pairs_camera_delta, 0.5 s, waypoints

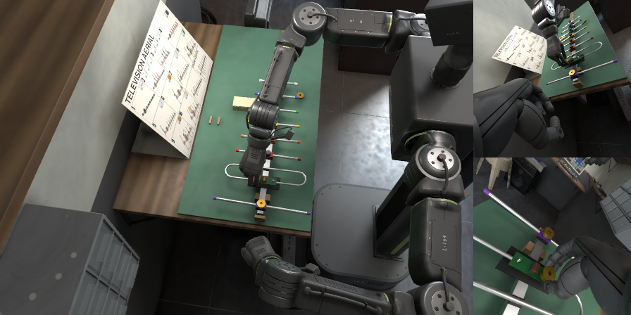R 58 57 1179, 2 48 88, -32 83 -45, 15, tips 7 27 103, 20 54 105, 6 55 104, -8 33 50, -18 34 45. L 61 236 939, 3 50 87, 37 80 -47, 3, tips 15 -28 91, 15 -51 92, 5 -37 62, -9 -34 56, -18 -33 50. Base. Camera 1122, -2 -50 -87

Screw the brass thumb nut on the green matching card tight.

R: position x=+0 y=+1 z=-2 rotation rx=-0.4 ry=+15.4 rz=+26.9 grip=-15 thumb thumb_x=+5 thumb_y=+9 thumb_z=-2 index index_x=-1 index_y=-5 index_z=-1 middle middle_x=-1 middle_y=-4 middle_z=-1 ring ring_x=+0 ring_y=+1 ring_z=-2 little little_x=+0 little_y=+1 little_z=-1 | L: position x=-1 y=+0 z=+0 thumb thumb_x=+0 thumb_y=+0 thumb_z=+0 index index_x=+0 index_y=+0 index_z=+0 middle middle_x=+0 middle_y=+1 middle_z=+0 ring ring_x=+0 ring_y=+0 ring_z=+0 little little_x=+0 little_y=+0 little_z=+0 | base forward=+0 left=+0 turn_left=+0.0
